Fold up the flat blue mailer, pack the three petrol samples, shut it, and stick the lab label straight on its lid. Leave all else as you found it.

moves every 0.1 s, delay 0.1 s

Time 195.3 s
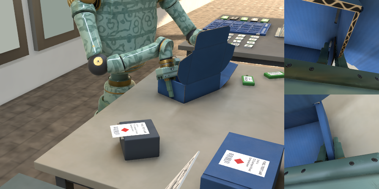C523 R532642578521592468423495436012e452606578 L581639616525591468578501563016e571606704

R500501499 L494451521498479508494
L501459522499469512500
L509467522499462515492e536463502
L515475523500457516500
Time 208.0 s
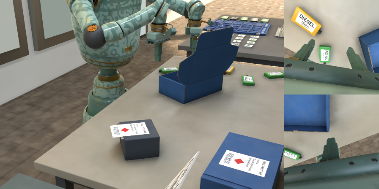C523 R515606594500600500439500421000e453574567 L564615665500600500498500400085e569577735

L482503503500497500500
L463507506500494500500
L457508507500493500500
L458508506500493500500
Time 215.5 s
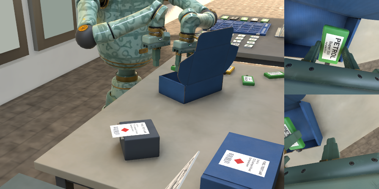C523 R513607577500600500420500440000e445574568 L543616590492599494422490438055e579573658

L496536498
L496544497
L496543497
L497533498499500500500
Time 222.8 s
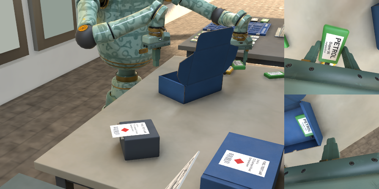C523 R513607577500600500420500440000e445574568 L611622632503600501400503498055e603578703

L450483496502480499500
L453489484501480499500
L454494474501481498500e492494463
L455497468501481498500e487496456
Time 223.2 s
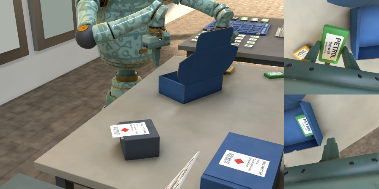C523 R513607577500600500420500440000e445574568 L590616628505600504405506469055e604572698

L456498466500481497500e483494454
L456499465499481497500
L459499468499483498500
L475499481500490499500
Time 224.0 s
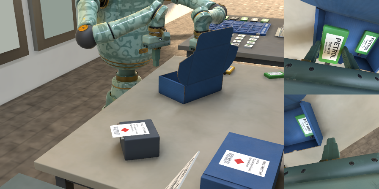C523 R513607577500600500420500440000e445574568 L567616609509599506423511438055e593568671

L500519502
L502539503e492530509
L503545504e490535510
L503542503
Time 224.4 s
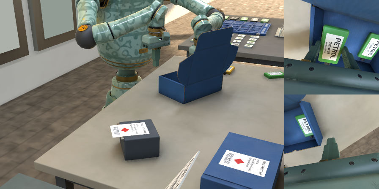C523 R513607577500600500420500440000e444574568 L567627610508599507422511438055e591574672

L502533503
L501522502
L501513501
L500507501500500500510
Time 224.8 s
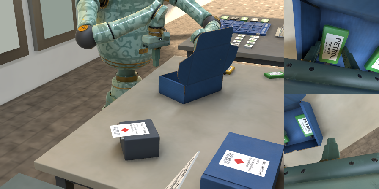C523 R512607577500600500420500440000e445574568 L568641611509599507422511438055e588584676

L500503501500500500507
hold
hold
hold
hold
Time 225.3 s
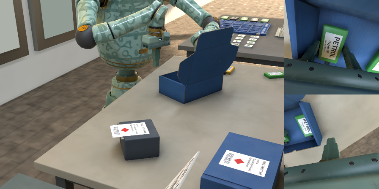C523 R513607577500600500420500440000e445574568 L568642611509599507422511438062e587585676

L500475500
L501451501
L505448504500498500500
L512456510500495499503
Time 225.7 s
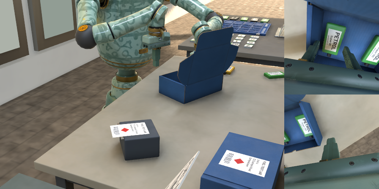C523 R512607577500600500420500440000e445574568 L569629611509599506423511438062e591579675

L524469519499491497500
L534482528499487496506e522486529
L541491533499484496500e521492537
L544495535498483495504e519492541
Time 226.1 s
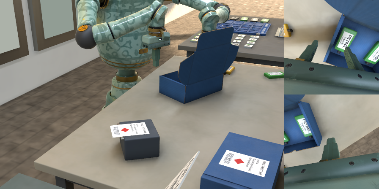C523 R513607577500600500420500440000e445574568 L581617621512599506434512426070e600569682

L546497533498483494500e515493540
L548499530498483495505e511495536
L551501523498482495500
L554503517497482494500
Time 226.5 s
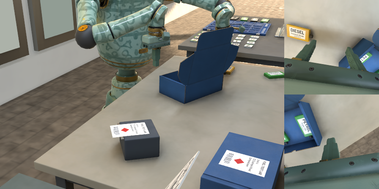C523 R512607577500600500420500440000e444574568 L602616634518598506457513411079e607566700

L556504513497483494500
L556504512496483494504
L556504511495483494500
L557504511495484494500
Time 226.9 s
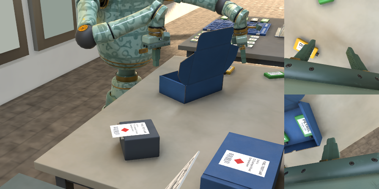C523 R512607577500600500420500440000e444574568 L627618640524597507484511402083e608566709

L557504510495484494500
L557504510495483494500
L556504510495483494500
L552504509496484494503
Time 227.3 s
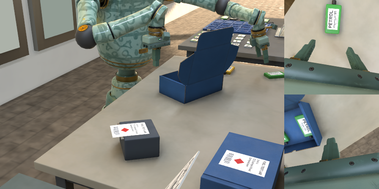C523 R513607577500600500420500440000e444574568 L652620645530595507511504401083e608566709

L532502506497491496500
hold
hold
L499500499500500499500
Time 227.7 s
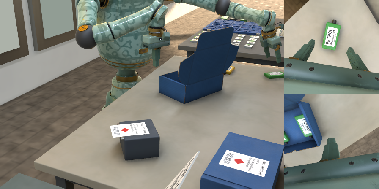C523 R513607577500600500420500440000e445574568 L663621648533594507522500402086e608566706

hold
hold
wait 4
L499499500
hold
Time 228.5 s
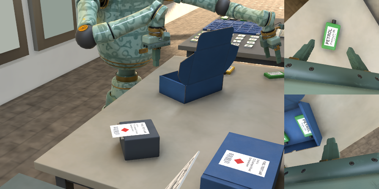C523 R513607577500600500420500440000e445574568 L663621647533594507522500402086e608566706

L500499500
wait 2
L506524503500500500494
L512546505
L513545505
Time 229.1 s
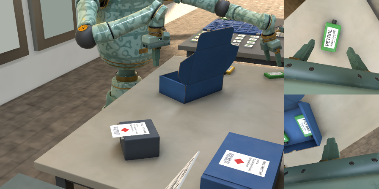C523 R512607577500600500420500440000e445574568 L665629648533594507522500402086e607568704

L510532504
L506521503
L504512502500501499469
L502505501
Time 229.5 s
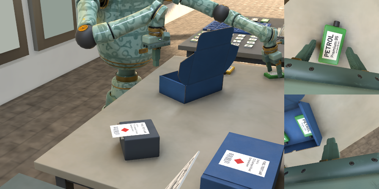C523 R512607577500600500420500440000e445574568 L669641649533594507522500402065e604573698

hold
L500502501
L500502501500500500493
L500502501500500500504
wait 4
L495481499
L489462497500502501500
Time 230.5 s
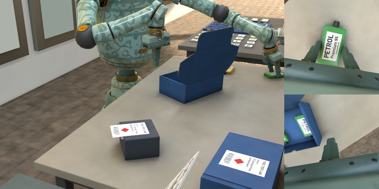C523 R512607577500600500420500440000e445574568 L670642649534594507521500402055e604573697

L476461495500506501500
L461472492500510501500
L451481490500513502500e505494524
L446487489500514502500
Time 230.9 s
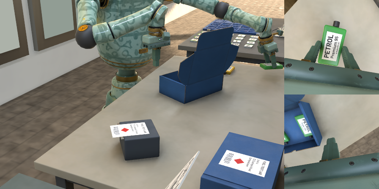C523 R512607577500600500420500440000e445574568 L659628647534594504512500401055e607570708

L443488488501514502500
L442489488501514502500
L443489488500515502500
L442489488500515503500
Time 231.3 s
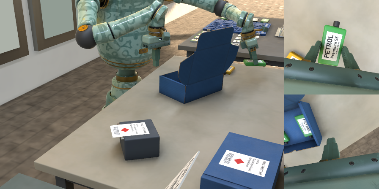C523 R513607577500600500420500440000e445574568 L635622641532595497491500400055e608569715

L442488488500514502500
L443488487500514502500
L444490484500515501500
L445493480500515500500
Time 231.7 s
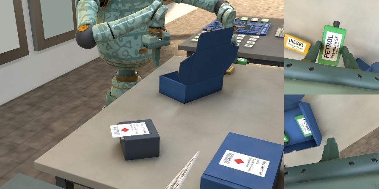C523 R513607577500600500420500440000e445574568 L610618636529595490469500405055e608569712

L448495474500515500500
L451497469500515500500
L453498466499514499500
L453499465498514499500
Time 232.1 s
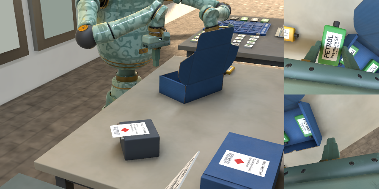C523 R513607577500600500420500440000e445574568 L587616624526595484448500415055e605571698

L453499465498515499500
L453499465499515499500
L453499465499514499500e473508461
L456499467498513499500
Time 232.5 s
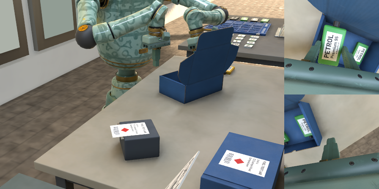C523 R513607577500600500420500440000e445574568 L567616608524594477430500428055e596573679

L473500480498509500500
L491500495
L500499501
L501499501
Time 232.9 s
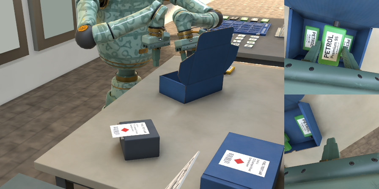C523 R512607577500600500420500440000e445574568 L554616599521594473422500438055e588575669

hold
hold
L502519501
L504538501
